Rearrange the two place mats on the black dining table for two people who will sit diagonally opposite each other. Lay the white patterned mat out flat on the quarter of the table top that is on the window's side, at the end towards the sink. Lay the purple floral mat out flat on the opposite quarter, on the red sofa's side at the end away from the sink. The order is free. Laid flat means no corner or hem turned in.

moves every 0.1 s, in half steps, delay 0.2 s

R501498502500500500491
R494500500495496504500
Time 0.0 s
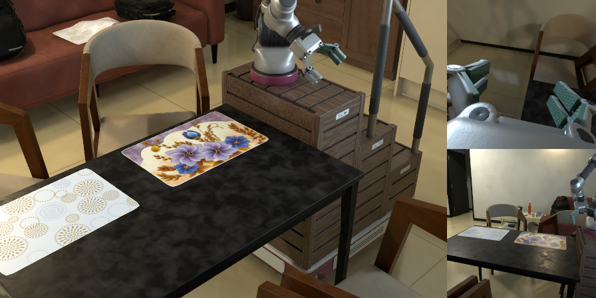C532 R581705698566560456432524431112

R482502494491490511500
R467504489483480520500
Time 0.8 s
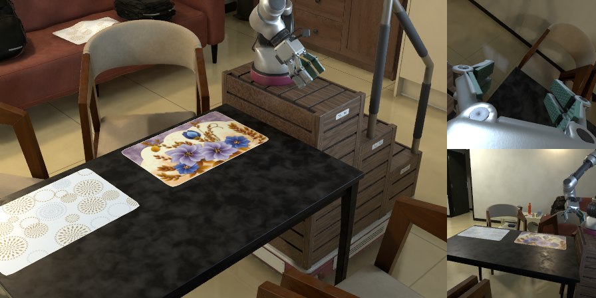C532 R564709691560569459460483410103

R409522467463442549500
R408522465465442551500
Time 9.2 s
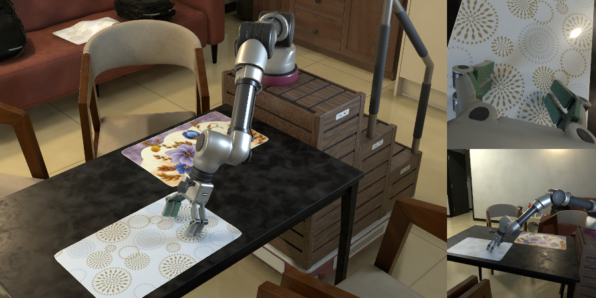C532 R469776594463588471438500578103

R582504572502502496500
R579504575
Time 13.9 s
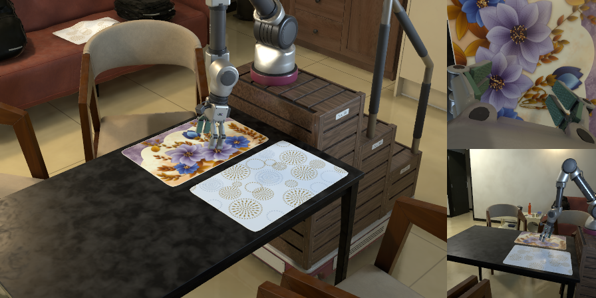C532 R482775708478597490461500592108

hold
R501498502
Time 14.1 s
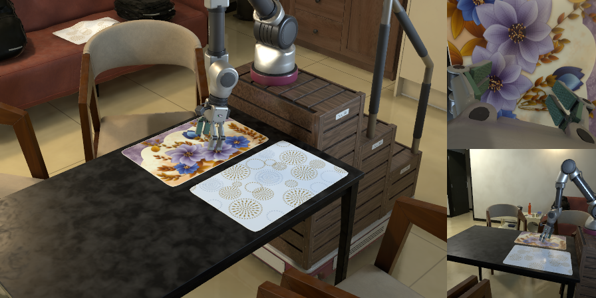C532 R482775709478597490461500592108

R501502502
R500506500
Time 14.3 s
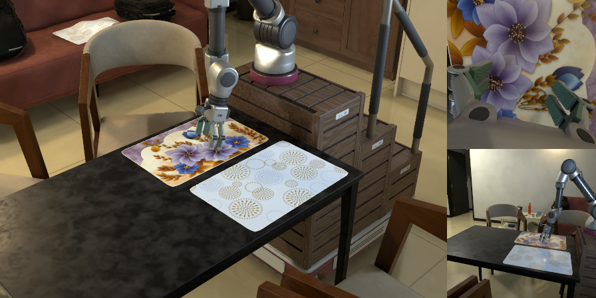C532 R482775709478597490461500592108

R500508500
R501510502
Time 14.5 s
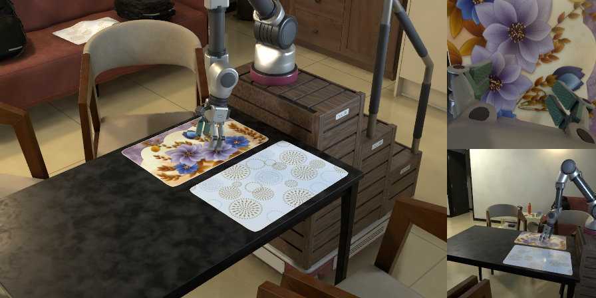C532 R482776709478597491461500592108

R503510500
R503496500
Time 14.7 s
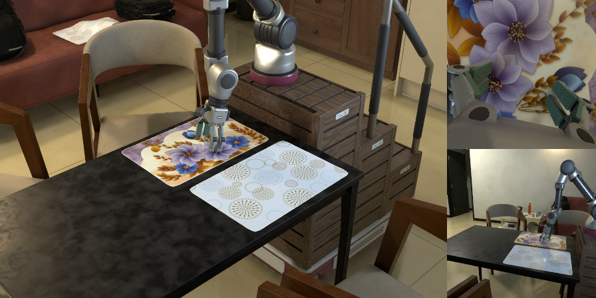C532 R482777709478597491461500592108

hold
hold
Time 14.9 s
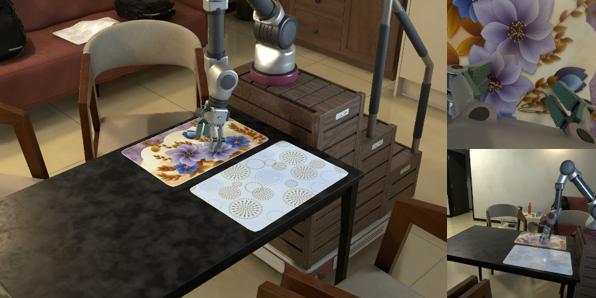C532 R482777709478597491461500592108

hold
hold
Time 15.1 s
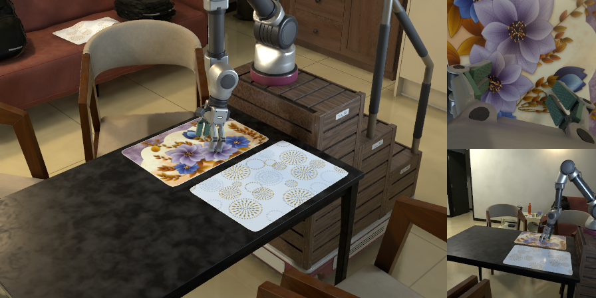C532 R482777709478597491461500592108

hold
R501502502
R500504500
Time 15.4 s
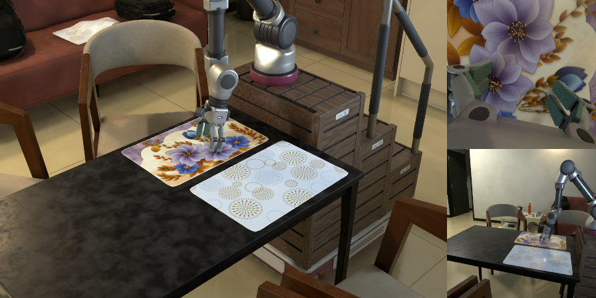C532 R482777709478597491461500592108

R494504492
R483504483498500501500
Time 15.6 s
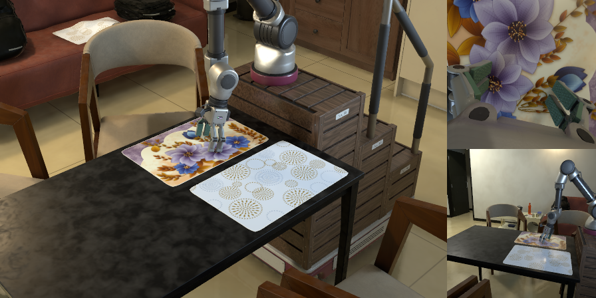C532 R482777709478597491461500592108

R469502469498498504500
R454502455497498505500
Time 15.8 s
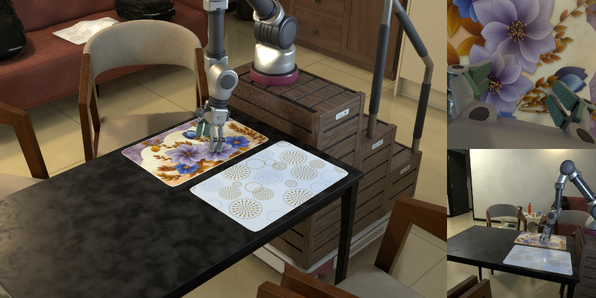C532 R482777708478597491461500592109

R438500442495498507500
R428500433495498510500
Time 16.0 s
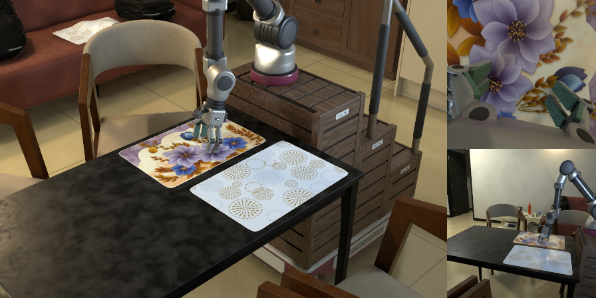C532 R479777706477597491461499592108

R421500428493498511500
R420498427493500511500
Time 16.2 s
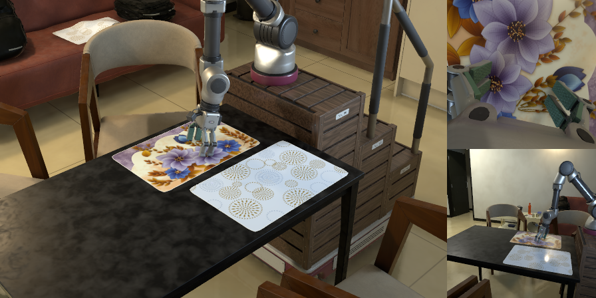C532 R473777700476597490460500592108

R420498427493500511500
R420498424493500511500
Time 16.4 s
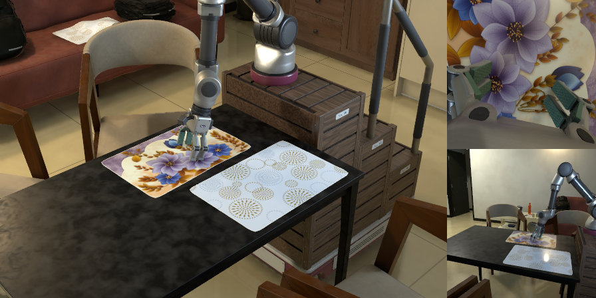C532 R465777693473596488459500591108

R420498424495500510500
R420498424496500511500
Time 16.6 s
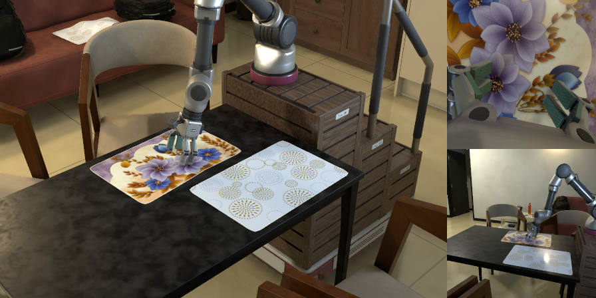C532 R457777685470595487460500591107

R420496424495500512500
R420496424493500511500
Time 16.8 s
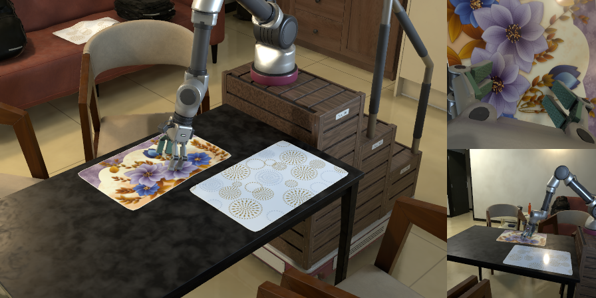C532 R448777678468594486459500591107

R418496425493500511500
R418496425495500512500
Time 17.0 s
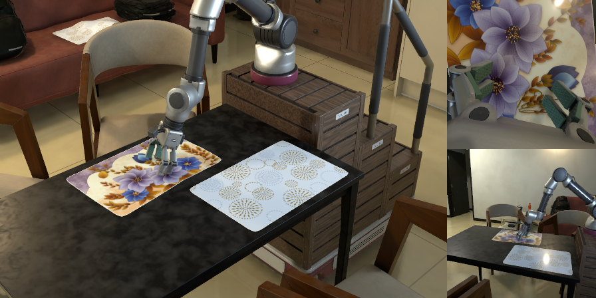C532 R440777670465592485459499591106

R419494422496500511500
R419494422495500510500
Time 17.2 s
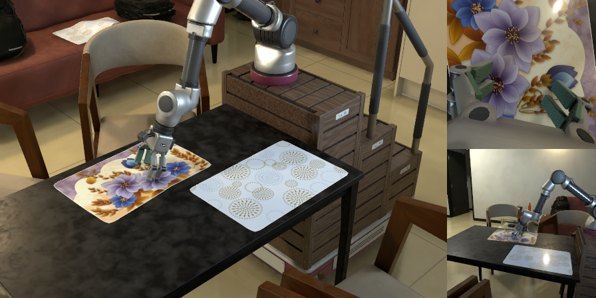C532 R432777663462591483459500591106

R420494424495502510500
R418496425495502512500
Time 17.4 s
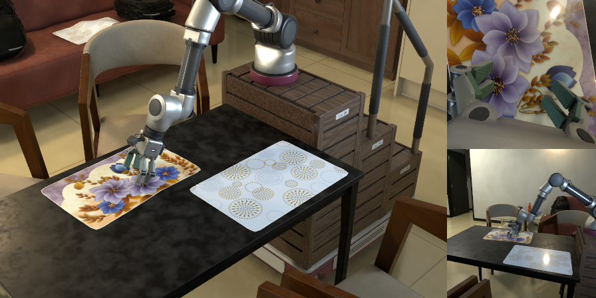C532 R424777655459590482459500591105

R419496422495500512500
R417496424496500511500
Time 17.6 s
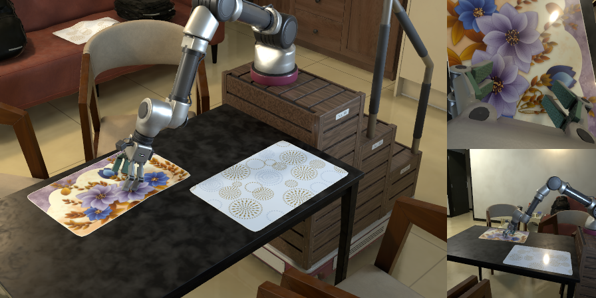C532 R415777648457588481460500591106

R418496425495500510500
R421496428493500511500
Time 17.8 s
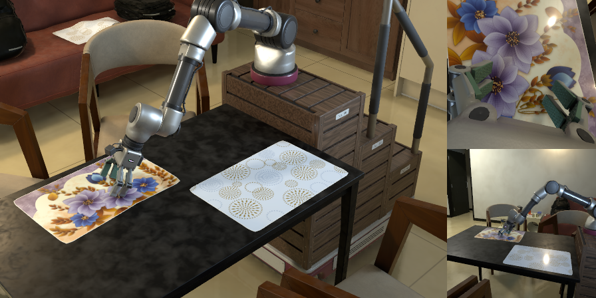C532 R407776640454586480460500591106

R431498437495500510500
R443498448496500508500
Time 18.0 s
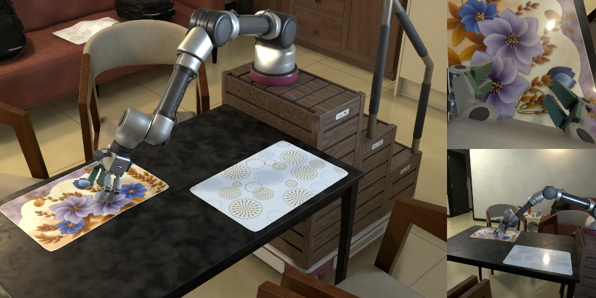C532 R399776632452585479460500591107

R459500464495500507500
R473500478
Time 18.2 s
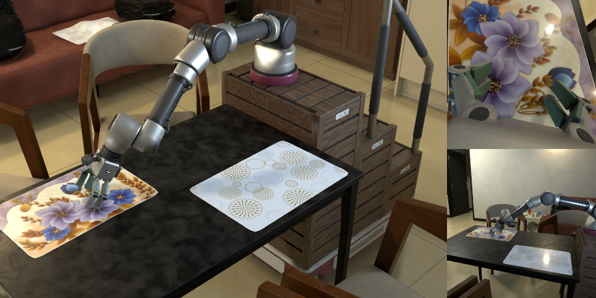C532 R392776625450583478460500591107

hold
hold
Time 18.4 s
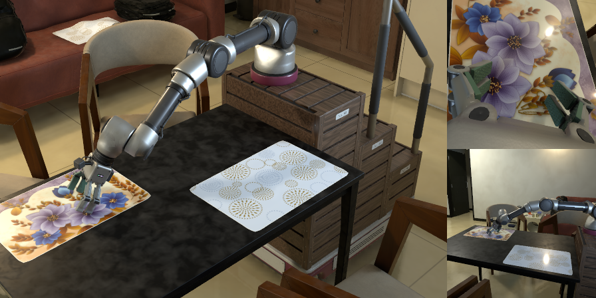C532 R387776621448582477460500591108

hold
R500488500498500501503
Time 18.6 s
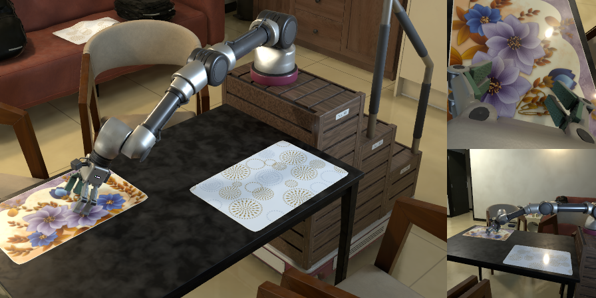C532 R386776620448582477460500591108

R503472503
R512444514500500497500
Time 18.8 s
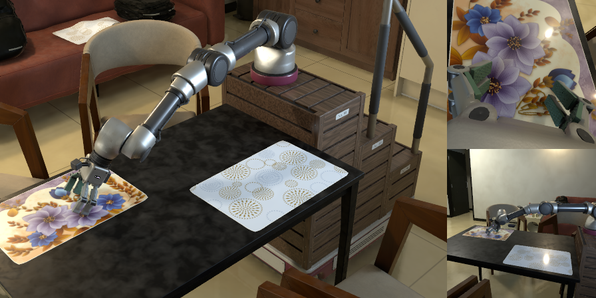C532 R386776620447582477460500591108

R525420526504500492500
R539410540505500488500
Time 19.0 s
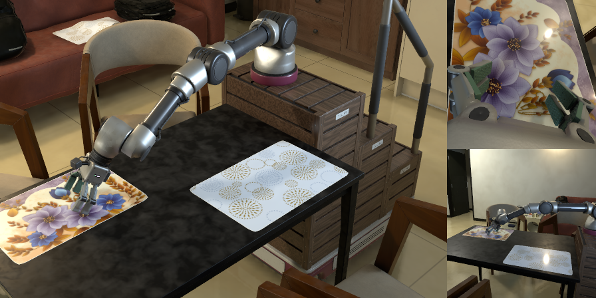C532 R386774620447582477460500592108

R548414551507500486500
R556418560507500486500
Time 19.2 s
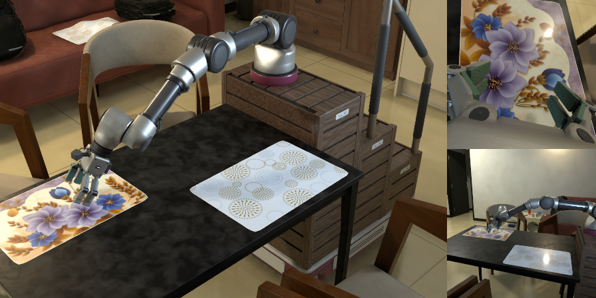C532 R388766622449583477460500591112

R559424563506500485500
R557430562507500486500
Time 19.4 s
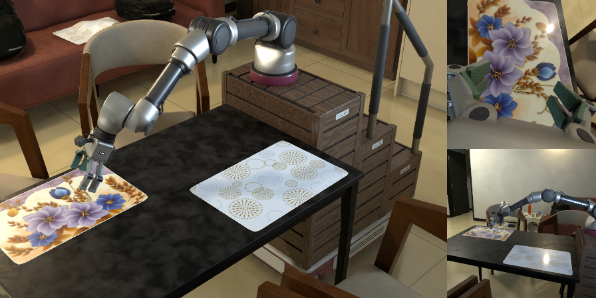C532 R393757627453586479460500591112

R553442557507500489500
R542458543
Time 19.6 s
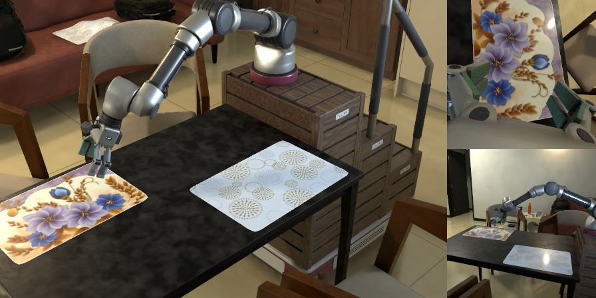C532 R399749634457588480459500591112

R526474528
R513488515
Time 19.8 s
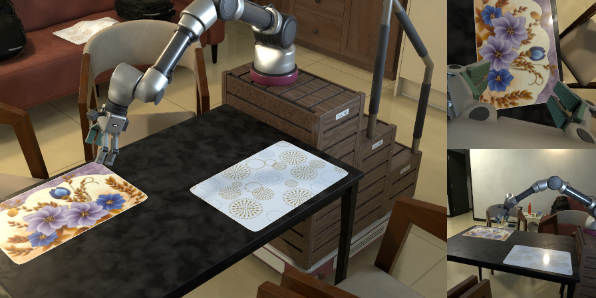C532 R404743640460590482459500591112

R505494506
hold
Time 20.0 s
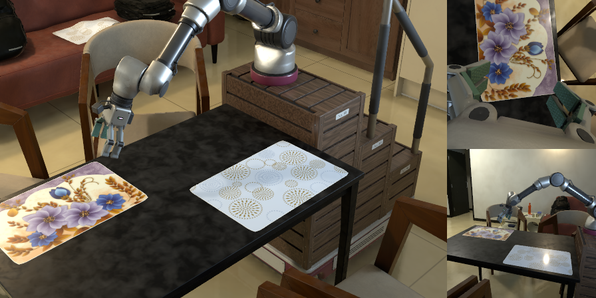C532 R407741643461590483459500591112

hold
hold
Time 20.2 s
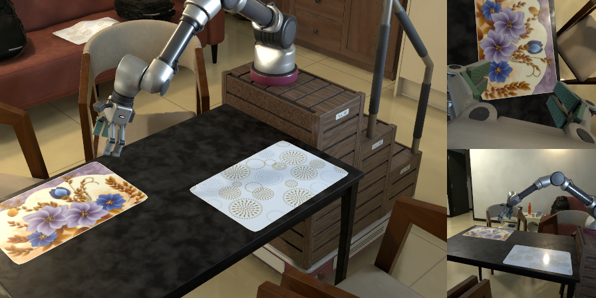C532 R407740643461590483459500591112

hold
hold
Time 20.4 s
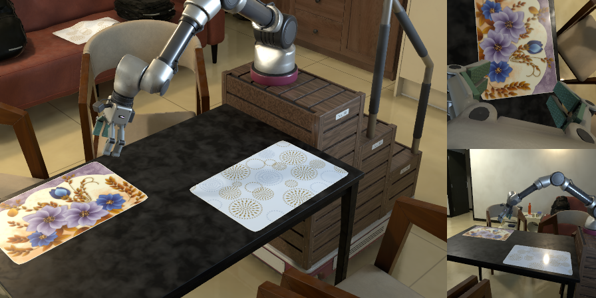C532 R407740643461591483459500591112

hold
hold
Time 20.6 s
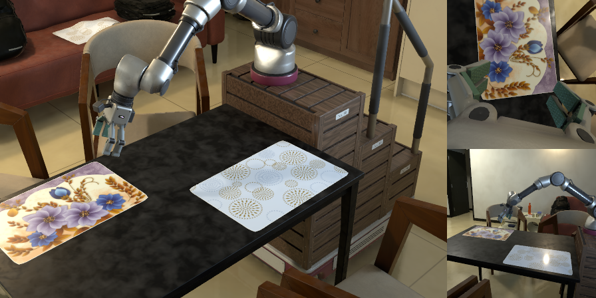C532 R407740643461591483459500591112

hold
hold
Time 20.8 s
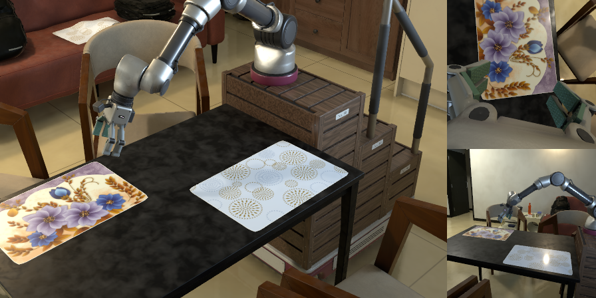C532 R407740643461591483459500591112

hold
hold
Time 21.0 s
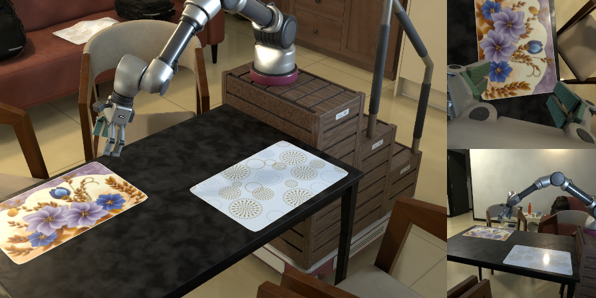C532 R407740643461591483459500591112

done
